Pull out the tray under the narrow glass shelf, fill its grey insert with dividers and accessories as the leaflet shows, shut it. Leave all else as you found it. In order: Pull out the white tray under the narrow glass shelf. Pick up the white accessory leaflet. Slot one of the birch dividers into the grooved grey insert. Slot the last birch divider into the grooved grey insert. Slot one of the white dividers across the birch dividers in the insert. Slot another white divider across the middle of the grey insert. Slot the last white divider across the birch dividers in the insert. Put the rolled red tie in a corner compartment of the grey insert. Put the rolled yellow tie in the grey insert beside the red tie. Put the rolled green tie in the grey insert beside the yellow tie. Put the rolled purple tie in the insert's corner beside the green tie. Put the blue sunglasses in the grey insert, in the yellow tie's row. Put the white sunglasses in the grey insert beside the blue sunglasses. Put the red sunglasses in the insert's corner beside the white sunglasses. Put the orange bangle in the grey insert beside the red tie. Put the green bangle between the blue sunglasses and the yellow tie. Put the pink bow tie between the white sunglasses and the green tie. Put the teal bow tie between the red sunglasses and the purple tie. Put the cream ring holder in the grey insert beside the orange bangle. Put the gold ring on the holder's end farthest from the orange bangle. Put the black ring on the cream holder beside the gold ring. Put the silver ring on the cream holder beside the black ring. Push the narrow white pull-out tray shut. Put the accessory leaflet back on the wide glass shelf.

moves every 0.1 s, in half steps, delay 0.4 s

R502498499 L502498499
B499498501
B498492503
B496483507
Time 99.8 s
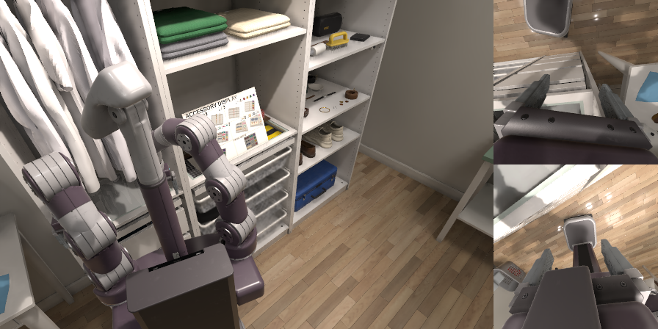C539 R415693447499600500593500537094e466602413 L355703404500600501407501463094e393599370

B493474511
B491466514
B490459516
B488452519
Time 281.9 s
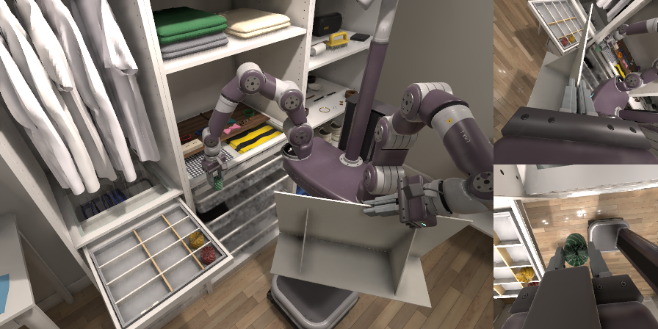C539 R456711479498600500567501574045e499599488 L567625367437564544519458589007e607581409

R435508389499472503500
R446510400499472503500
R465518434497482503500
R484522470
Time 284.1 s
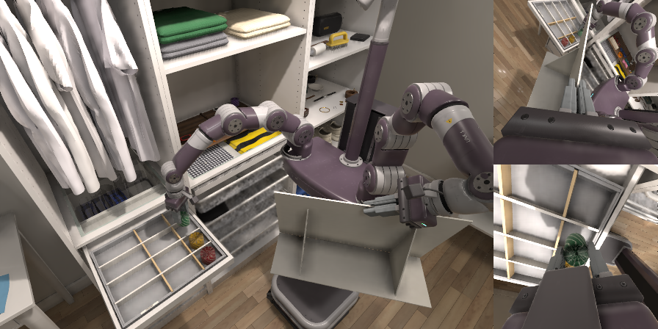C539 R429718441497600499535502594045e484623467 L567625367437564544520458589007e607581409

R503530501
R503518503
hold
hold
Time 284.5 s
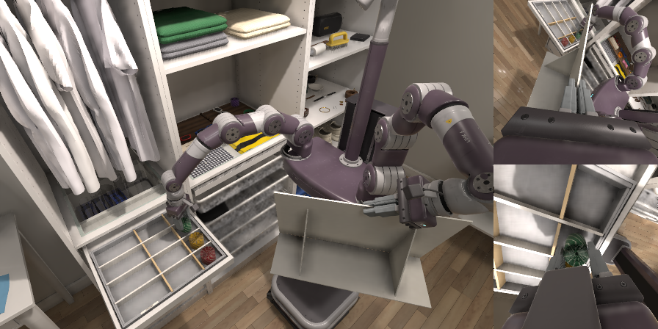C539 R430728441500600500535500594045e481631466 L567625367437564544520458589007e607581409

hold
hold
R503498501500500500519
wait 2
R501498502
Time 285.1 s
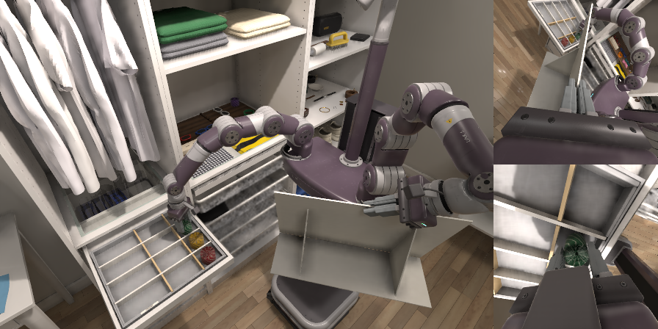C539 R430730441500600500535500594045e481633465 L567625367437564544520458589007e607581409

hold
hold
hold
hold
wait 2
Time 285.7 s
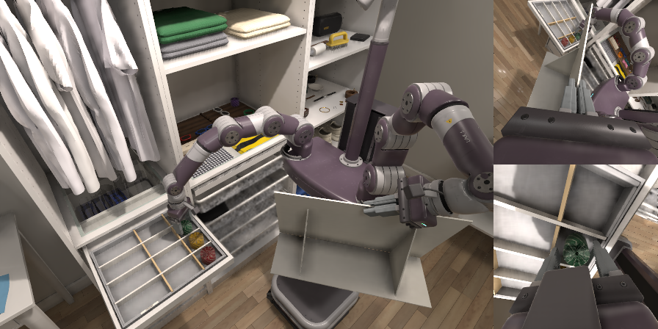C539 R430730441500600500535500594064e481633465 L567625367437564544520458589007e607581409

R503462501
R505428509500502500500
R523426545502510499500
R545446584502520499500
R558460605503524501500
R565466611504524499515
R569472612504524499500
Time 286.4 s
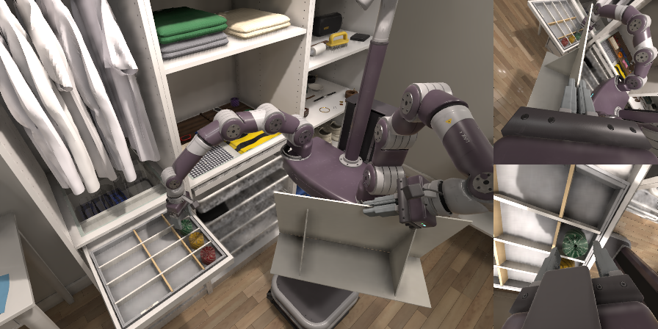C539 R432720445500600501538499592064e484623468 L567625367437564544520458589007e607581409

R572476609504524499500
R576478607504528499500
R578478607504530501500
R580480606504530501500
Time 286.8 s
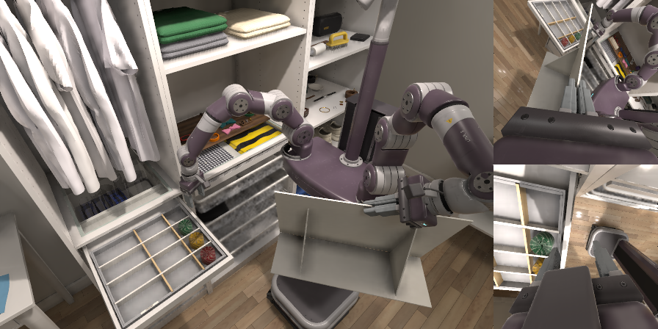C539 R445713467499600502554499584079e492606481 L567625367437564544520458589007e607581409

R580482606504528499500
R577482609504528499500
R570484614504528501500
R558486618504530501500
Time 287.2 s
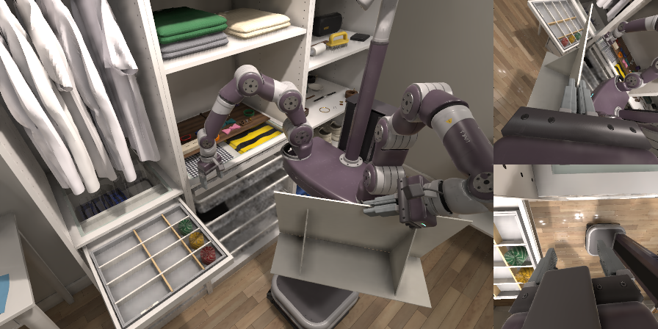C539 R461709490498600504570499571079e503596493 L567625367437564544520458589007e607581409

R545486622506530500500
R530488627506530500500
R516490630504530501500
R499492631504528501500
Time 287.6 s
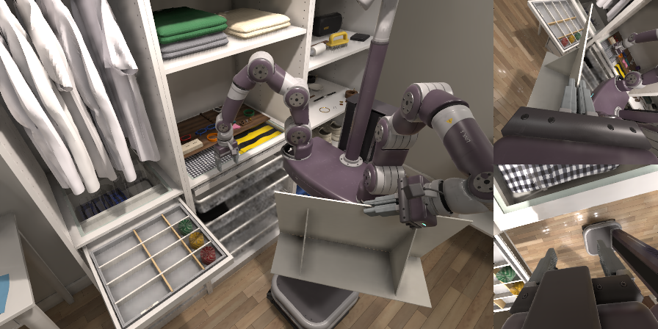C539 R474706510498600505582499557079e511591501 L568625367437564544520458589007e607581409

R487494631507528502500
R476496630507528502500
R467496629505528503500
R463496628505528503500
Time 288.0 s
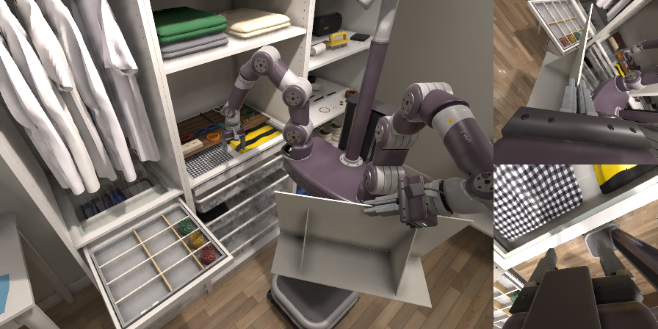C539 R479703537499600507592499538079e516590513 L568625367437563544520458589007e607581409

R463496628506526504500
R465496628506526504500
R465496628505526503500
R465498628505528503500
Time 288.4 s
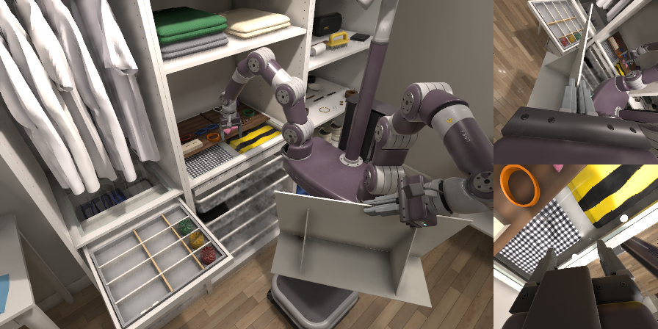C539 R474703564499600509598499519079e512595527 L568625367437564544520458589007e607581409

R466498619506526504500
R479498575506516504500
R492498528
hold
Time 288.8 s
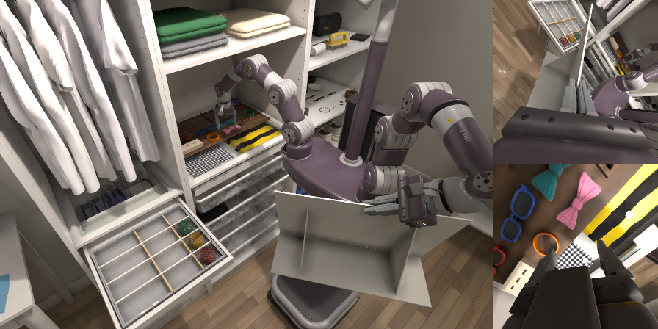C539 R465702595500599511600501497079e505610545 L568625368437564544520458589007e607581409

hold
hold
hold
R500500500
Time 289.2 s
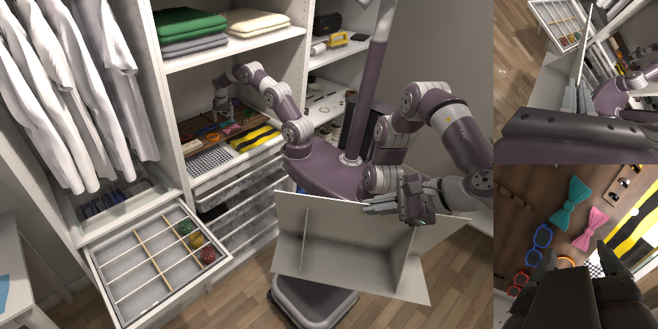C539 R462702605499599512599502490079e503616550 L567625368437564544520458589007e607581409

R499500498
hold
hold
hold
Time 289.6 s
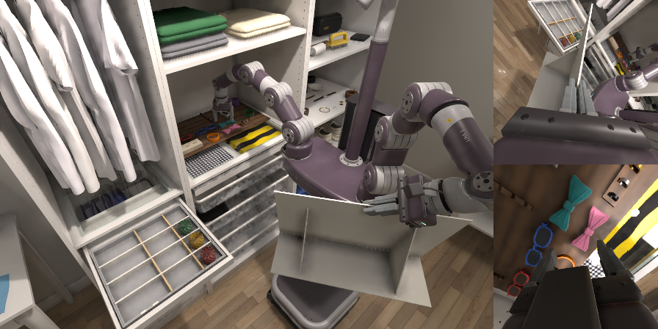C539 R462702604499599513599503490079e503616550 L567625368437564544520458589007e607581409

hold
B498498500
B492493500
B484486500
B476478500
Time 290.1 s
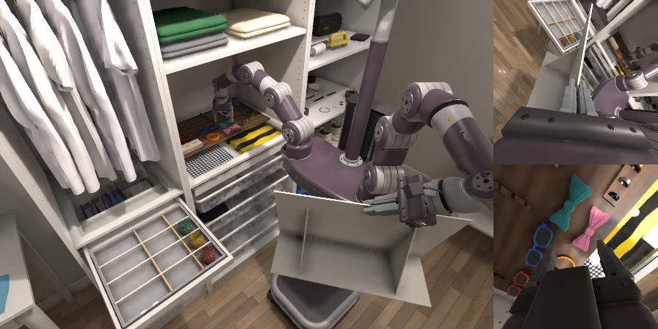C539 R462702604499599513599503490079e503616550 L567625368437564544520458589007e607581409

B468471501
B462465501
B457460501
B453457501
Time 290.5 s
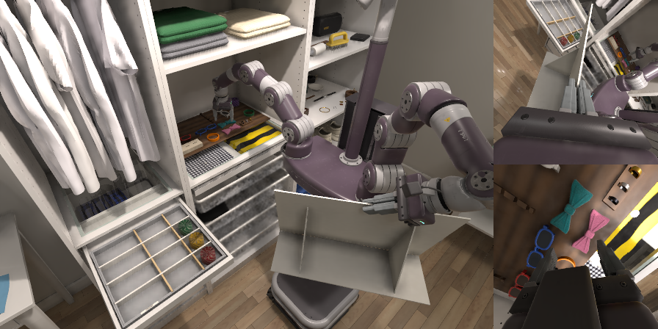C539 R462702607499599514599503490079e504616554 L568626370437563544520458588007e608581413

B451455501
B451455500
B452456500
B454459501
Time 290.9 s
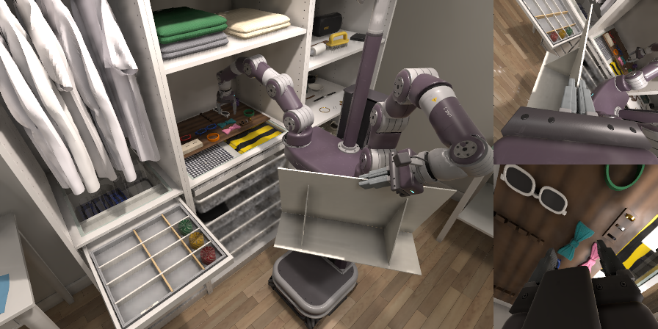C539 R466702633499599513599503490079e508616582 L572625396436564544519458589007e612581442

B459463501
B464467500
B470473500
B478480501
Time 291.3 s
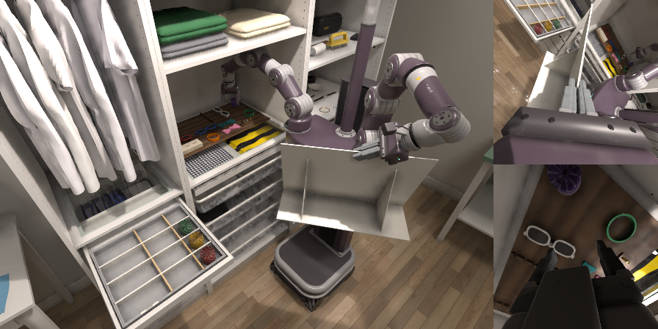C539 R469702658499599513599503490079e511616603 L576625422436564544519458589007e615581463

B487488501
hold
hold
hold
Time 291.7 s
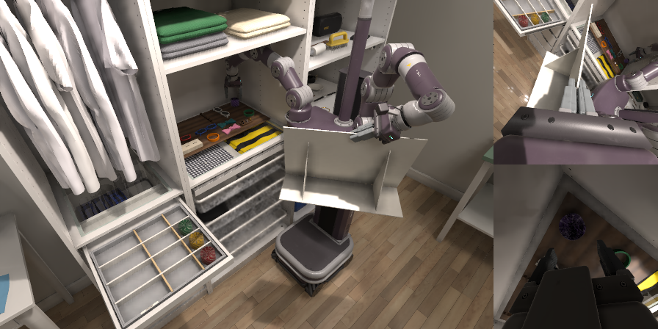C539 R473703681498599513599503490079e515615627 L580625445436564543519458589007e619581487

hold
hold
hold
hold
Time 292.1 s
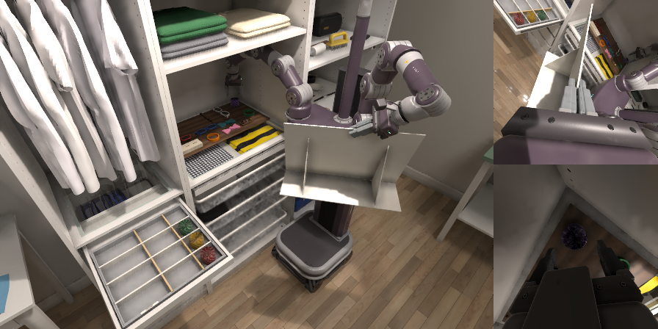C539 R473702682498599513600503490079e515615628 L580625446436563544519458589007e619581488

hold
R502500499
R501522515
R501544529497502499500
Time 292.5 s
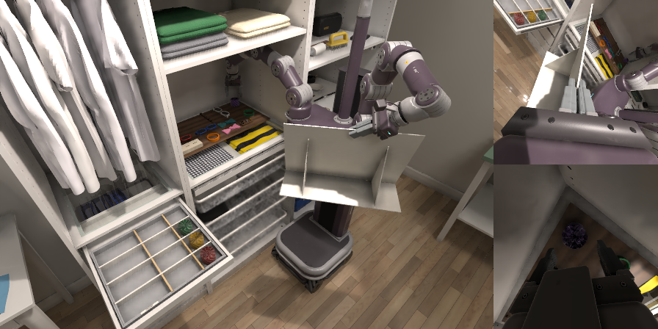C539 R473703683499599513599503490079e515616628 L580625447436564543519458589007e619581489

R501552523497502497500
R501544508497500497500
R502524499
R501504497500500500500
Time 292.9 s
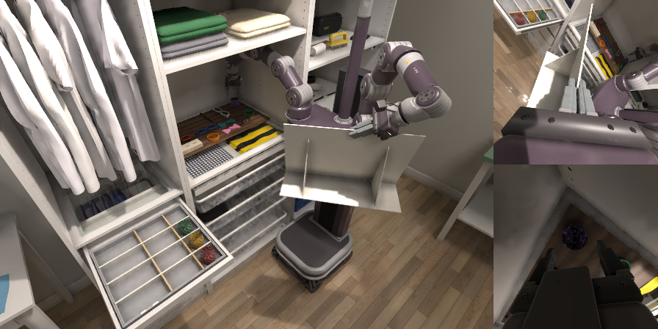C539 R473706685499599513599502490079e514621631 L580625446436563544519458589007e619581488

hold
hold
R502500499500500500464
hold
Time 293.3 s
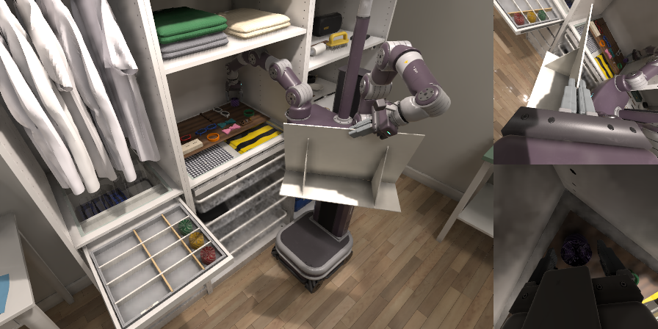C539 R473713687501599511599500490079e512626633 L580625447436564543519458589007e619581488

hold
hold
hold
R501496497500500500493
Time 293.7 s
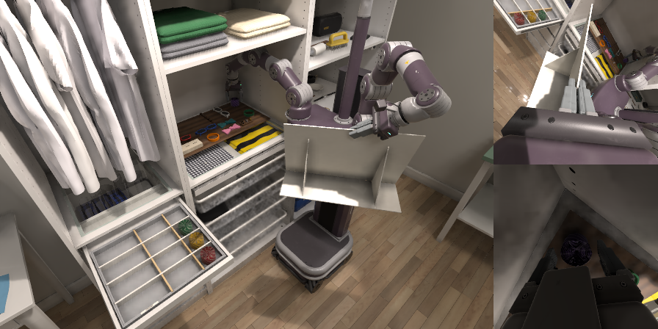C539 R473713687501599511599500490061e512626633 L580625447436564543519458589007e619581489

hold
hold
R502498499
R502494499
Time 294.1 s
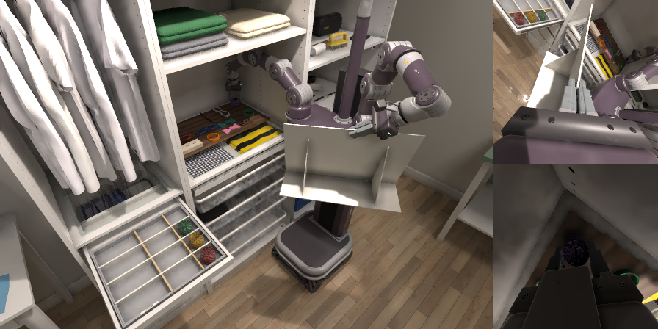C539 R473713687501599511599500490046e512626633 L580625447436564544519458589007e619581488

R502476499503500503508
R503454497506500504500
R511434484
R520428472501500502506
R518450479500500500500
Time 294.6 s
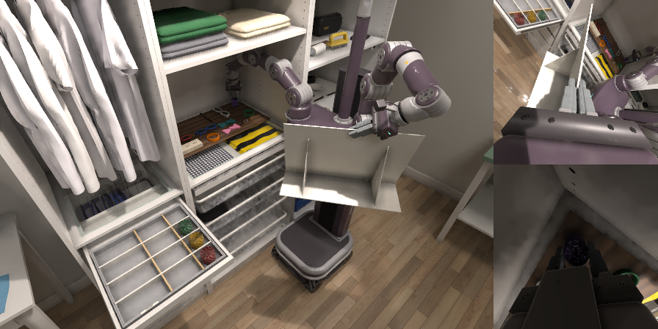C539 R473713687501599510599500490044e512626633 L580625447436564543519458589007e619581488

hold
hold
hold
hold
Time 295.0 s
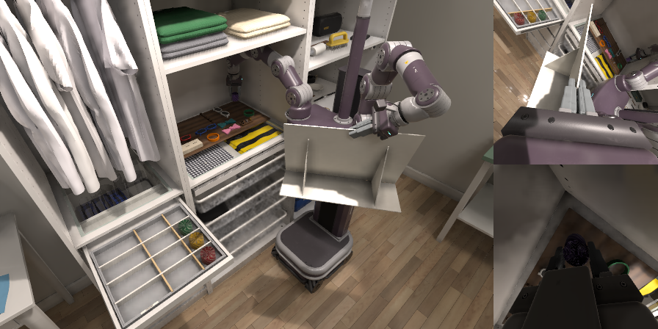C539 R475701684498599514599503490046e516615629 L580625447436564543519458589007e619581488

R501496497
hold
hold
hold
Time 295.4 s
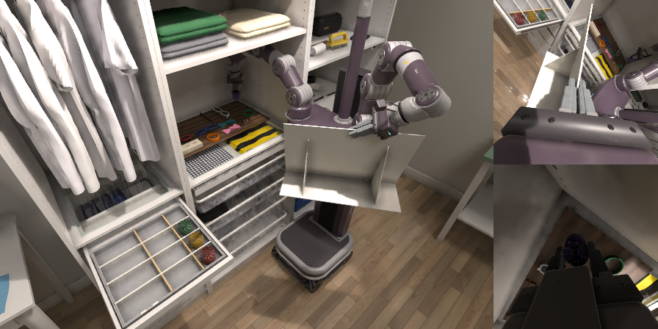C539 R476699684499599513599502490045e517613628 L580625447436564543519458589007e619581488

hold
hold
R503496497
hold
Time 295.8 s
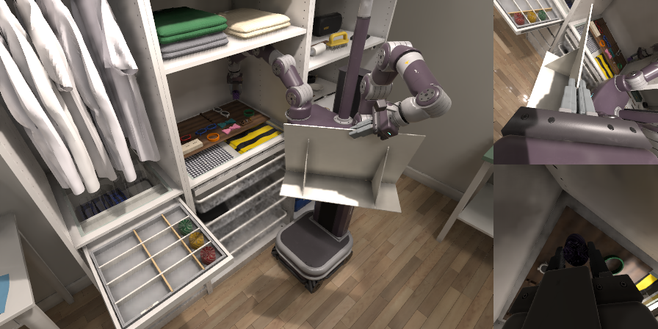C539 R476699683499599513599503490045e517613628 L580625447436564544519458589007e619581488

hold
hold
hold
B502501500
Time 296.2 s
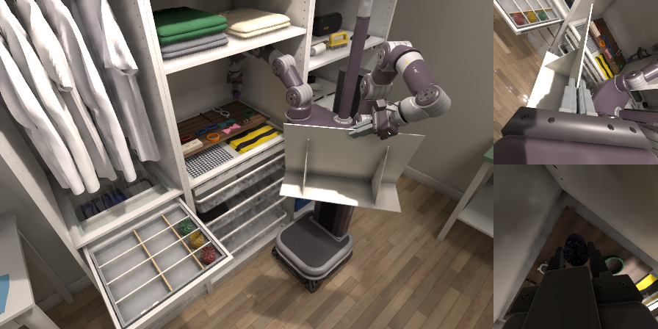C539 R476699683499599513599503490045e517613628 L580625447436564543519458589007e619581489

B507506500
B515513500
B524520500
B532526500
B538532499
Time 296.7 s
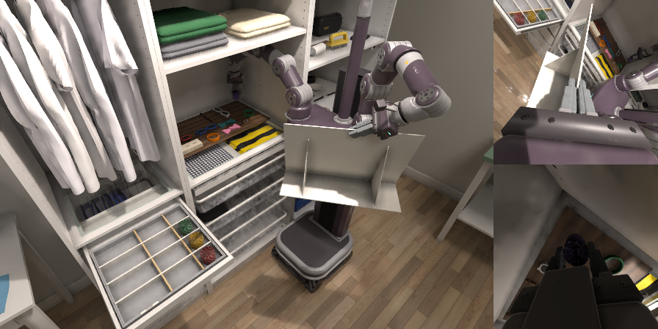C539 R476699683499599513599503490045e517613627 L580625447436564543519458589007e619581488

B543536499
B547539500
B551542500
B552543500
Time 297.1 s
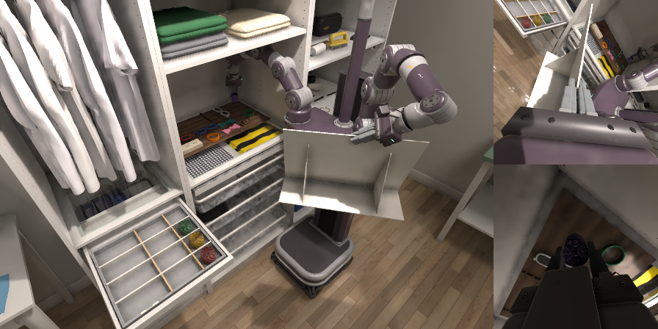C539 R474699671499599513599503490045e515612615 L578625435436564543519458589007e617581475

B552543500
B551542500
B548540499
B544537499
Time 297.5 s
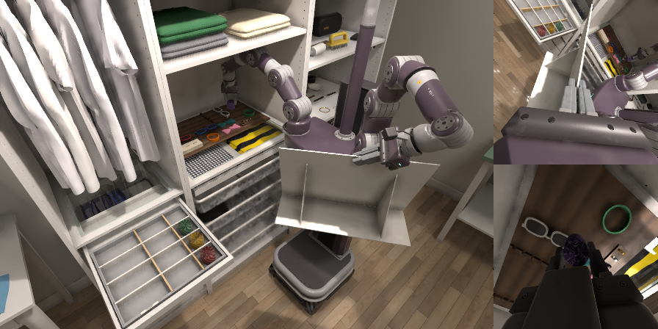C539 R469699646499599513599503490045e510613590 L573625409436564543519458589007e612581450

B539533500
B532527500
B525521500
B517514500
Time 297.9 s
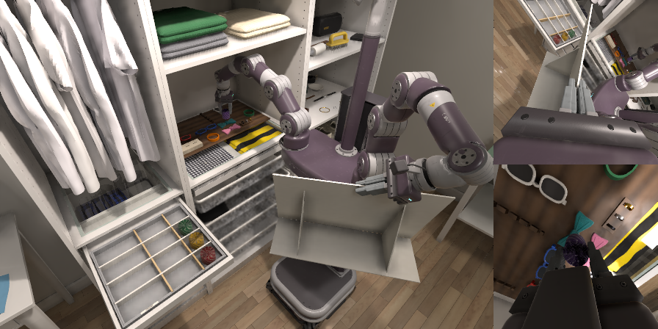C539 R463699614499599514599502489045e503613556 L566625378436564544519458589007e605581417

B509507500
hold
hold
hold
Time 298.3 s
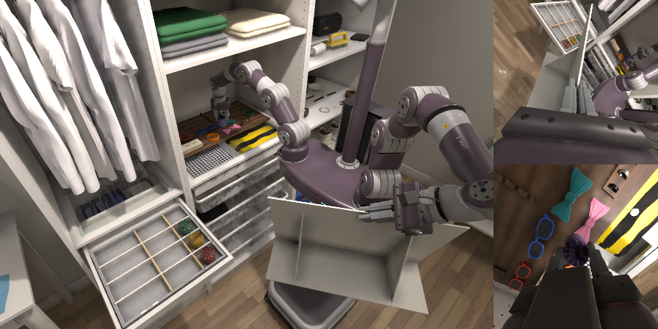C539 R460699597499599514599503490045e500613542 L563625361436563544519458589007e602581403

hold
hold
R517498444500492500500
R533500394500486500500
